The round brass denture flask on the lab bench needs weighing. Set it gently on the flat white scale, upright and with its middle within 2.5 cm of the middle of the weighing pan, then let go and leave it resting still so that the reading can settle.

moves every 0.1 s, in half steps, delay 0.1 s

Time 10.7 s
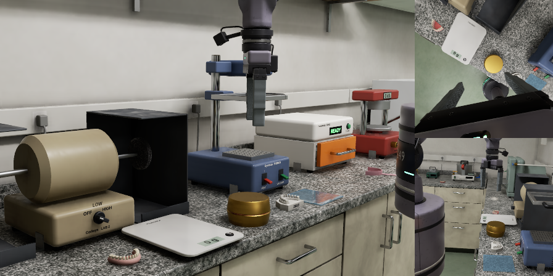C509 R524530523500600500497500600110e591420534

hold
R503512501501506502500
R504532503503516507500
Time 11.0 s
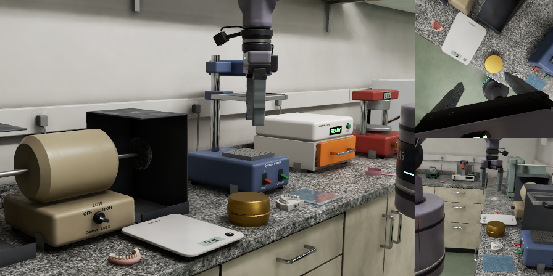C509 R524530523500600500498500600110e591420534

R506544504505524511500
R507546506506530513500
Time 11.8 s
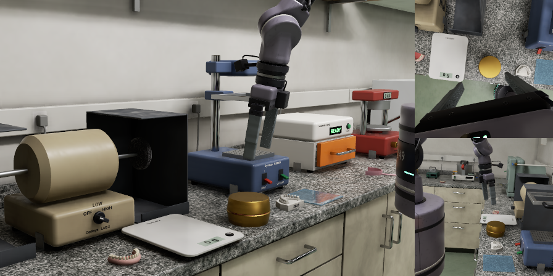C509 R526548526485598512542495591110e589423530

R501532506506530513500
R502532508506530513500
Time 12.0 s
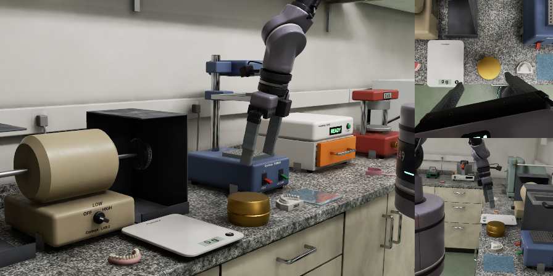C509 R526552526483597516552495585110e588424529

R502534508506530513500
R502536510508532512500
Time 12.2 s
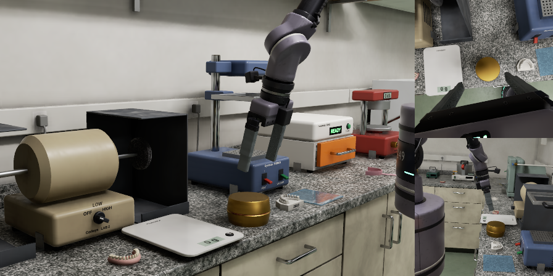C509 R526555527480596521562496578110e586426527

R499540512509532514500
R497546512507532514500
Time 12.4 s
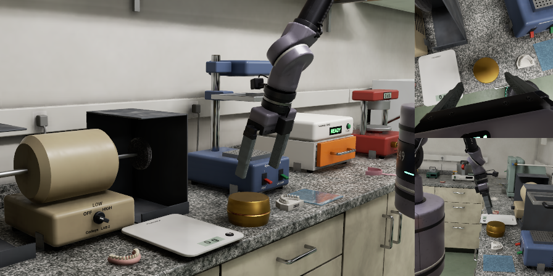C509 R526560528479594526571496570110e585429525

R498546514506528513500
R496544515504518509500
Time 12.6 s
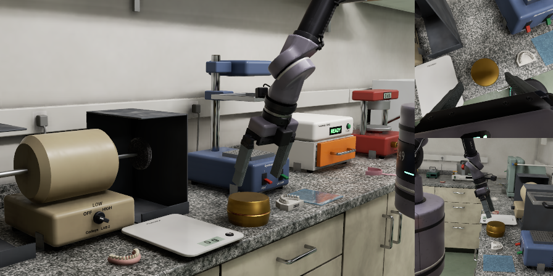C509 R526565530478593531579498561110e582433523

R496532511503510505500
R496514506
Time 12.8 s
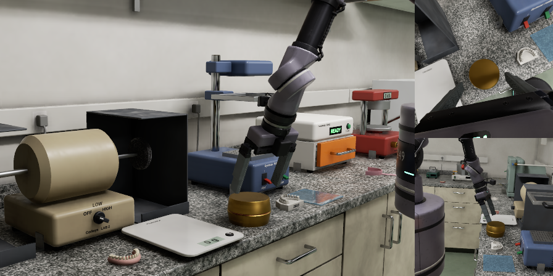C509 R526570531478592533583500556110e580438521

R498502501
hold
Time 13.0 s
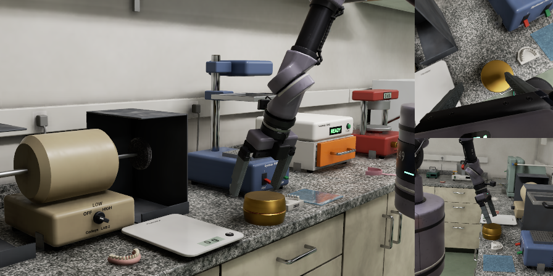C509 R525570532477591534583500555110e579439521

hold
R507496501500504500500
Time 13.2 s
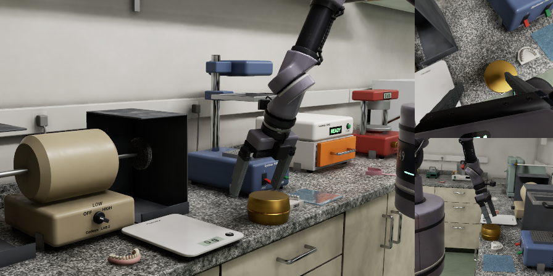C509 R525570532477591534583500555110e579439521

R523492502500508500500
R538492506500514500500
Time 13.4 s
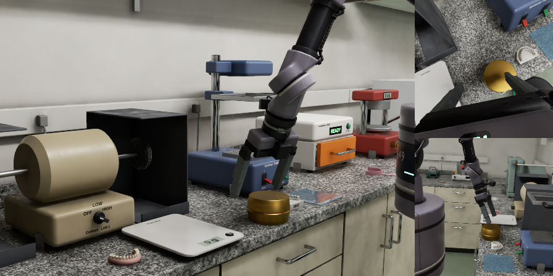C509 R527570532478591534585500553110e580438521

R547496511500522500500
R542514518499522498500
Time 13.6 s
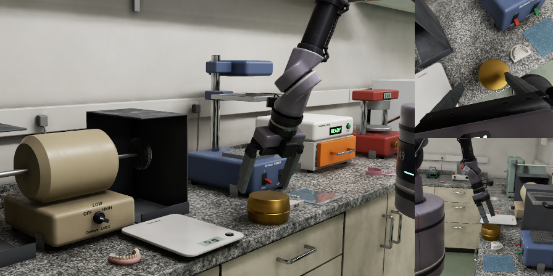C509 R531569533480591535587501548110e580437521

R524538524501518497500
R507552525502512499500
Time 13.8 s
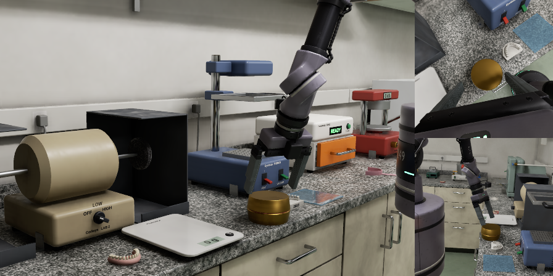C509 R536573536484591537592500540110e579439521

R498556523
R494550520
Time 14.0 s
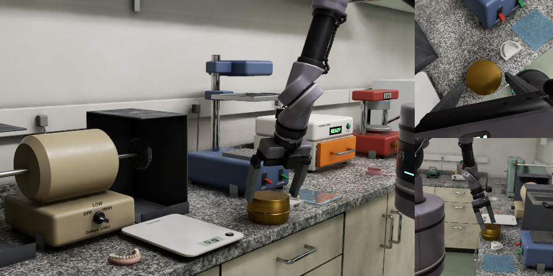C509 R536578538485591538593500538110e578441521

R492540517
R493532514
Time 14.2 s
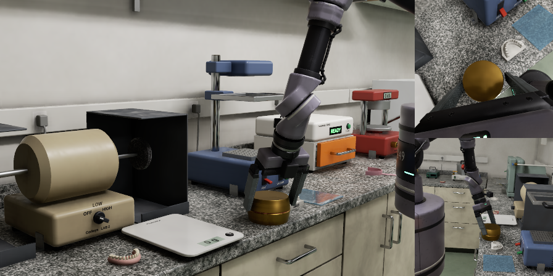C509 R535584540485591538593499538110e574448523

R496524511
R498514505
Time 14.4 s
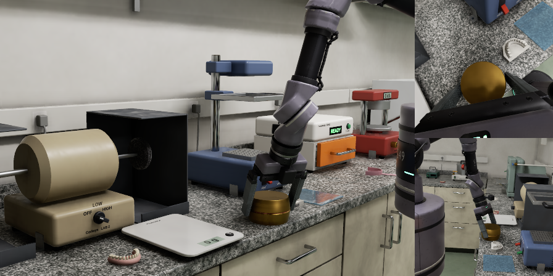C509 R534586541485591538593500538110e573449523

R498506501
hold
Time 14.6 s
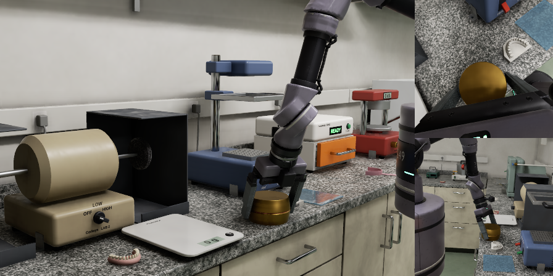C509 R534587542485591538593500538110e572451523

R500500500
R500500500500500500460
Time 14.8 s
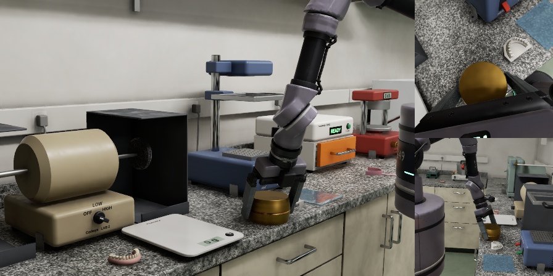C509 R534587542485591538592500538110e572451523

R500500500500500500460
R500500500500500500460
hold
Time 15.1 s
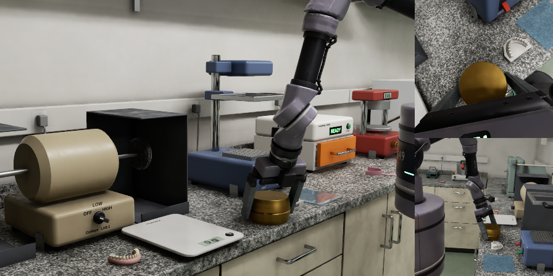C509 R534587542485591538592500538110e572451523

hold
R500500500500500500490
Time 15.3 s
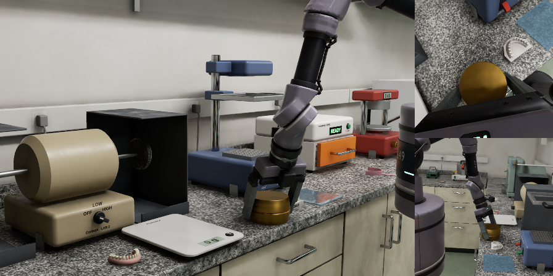C509 R534587542485591538592500538104e572451523

R500500500500500500490
R498490501500500500490
R497474499
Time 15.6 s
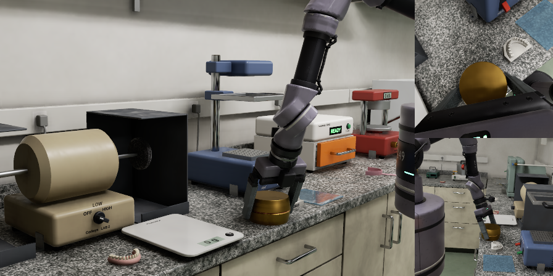C509 R534587542485591538592500538104e572451523

R489456492500498500500
R480444485500494500500
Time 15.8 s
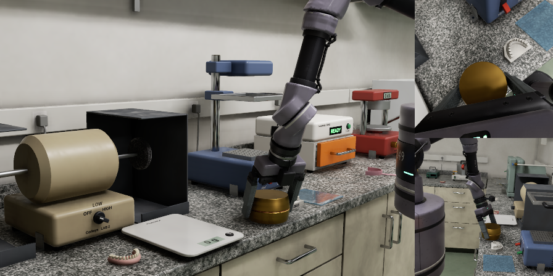C509 R533585541485591538592500538104e574447524

R460434472500486500500
R443436463500478500500
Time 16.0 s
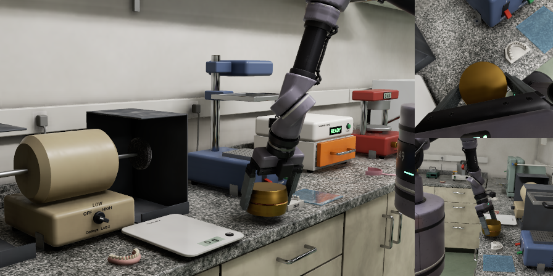C509 R532580540484591537592500540104e575446524

R428448454501472502500
R422462451499470503500
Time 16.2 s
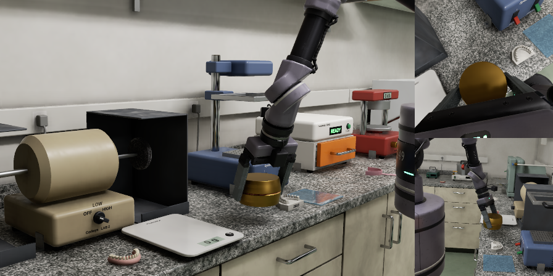C509 R526574536482592536588499548104e576442523

R421472449499468503500
R422478451501466502500
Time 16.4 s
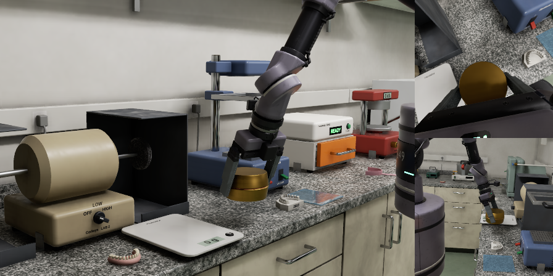C509 R517570531477592533582499557104e577443522

R421482449501464502500
R420488447499464503500
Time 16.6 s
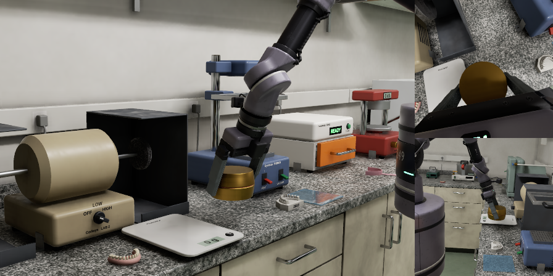C509 R506568525473591530572499570104e575447520

R420494447499466503500
R418498448499470503500
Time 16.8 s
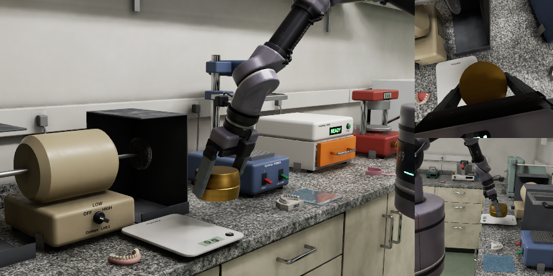C509 R500568520470592527564499576104e574449520

R424504452499474503500
R436508457499480503500
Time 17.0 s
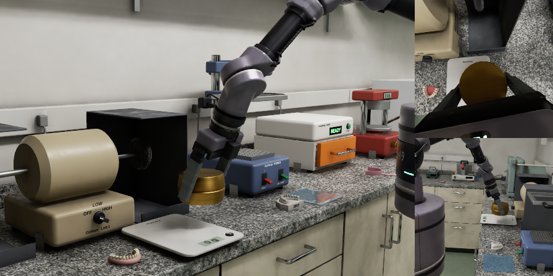C509 R491569515467592523555499583104e572456519

R452512469499488503500
R468516480
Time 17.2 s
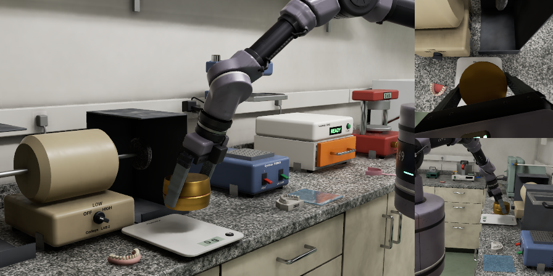C509 R483571509466592520548499588104e570467517

R484512490
R494500496
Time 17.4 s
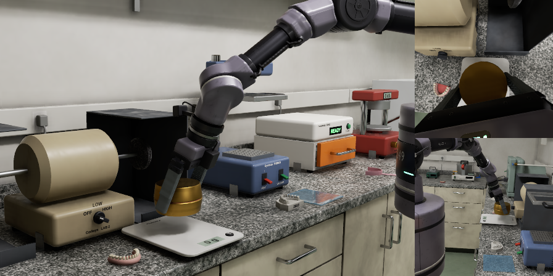C509 R480574508466592519547499588104e569472517

R499492498499498503500
hold
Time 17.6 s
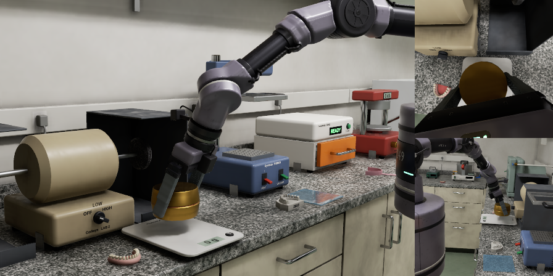C509 R479574508465592519547499588104e569472517

hold
hold
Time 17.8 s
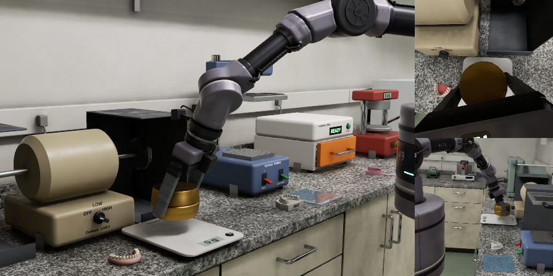C509 R479574508464592519546500589104e569471517

hold
R500506500
R500518500
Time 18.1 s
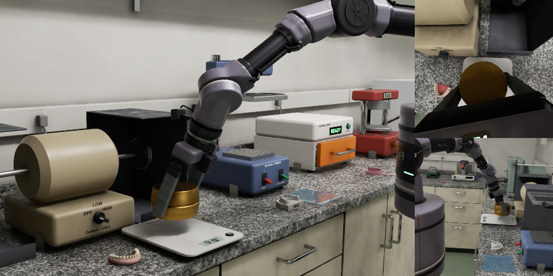C509 R479574508464592519546500589104e569472517

R503524501
R503520501
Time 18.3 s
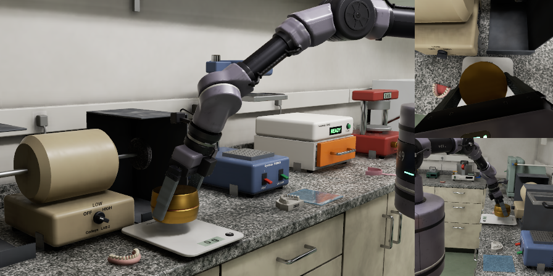C509 R479577508465592519546500589104e569474517

R502514499
R502510499
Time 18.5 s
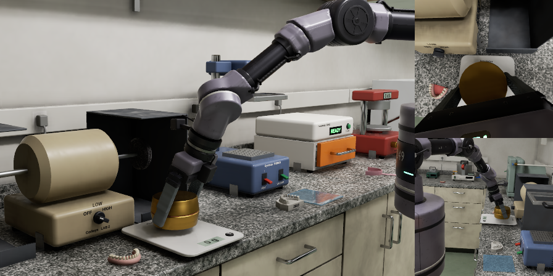C509 R479580508464592519546500589104e569477517

R502506499
R502502499
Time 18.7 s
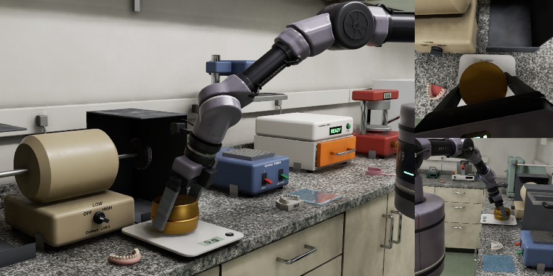C509 R479582508464592519546500589104e568478517

R502496499
R502496499
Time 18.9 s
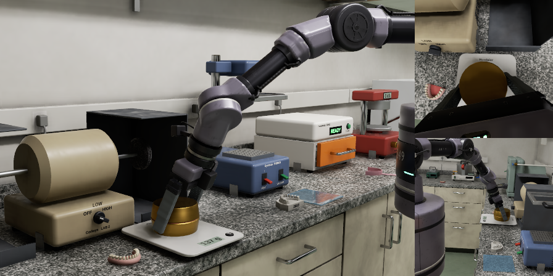C509 R479583508464592519546500589104e568479517

hold
hold
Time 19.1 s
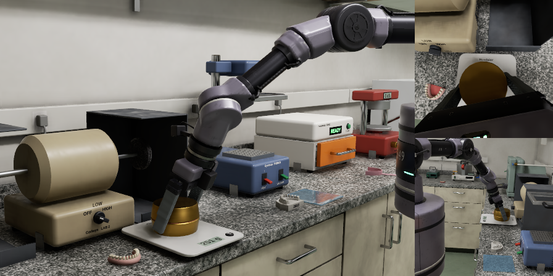C509 R479583508464592519546500589104e568479517

R500502500500500500510
hold
